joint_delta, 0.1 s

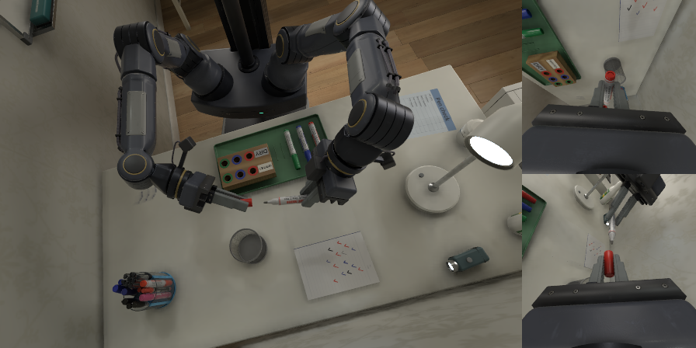R joints -32 49 -31 54 72 68 32, 634 101 219, 21 90 -37, 54 21 81, 16. L joints 18 39 42 40 -19 90 -78, 617 238 217, 26 -47 -84, 96 14 22, 15. Torso joints 277. Base. Camera 776 246 774, -35 -18 -92, -6 98 -17

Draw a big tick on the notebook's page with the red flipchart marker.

R479513490484460503459484 L512491499517481481442485 B500500500
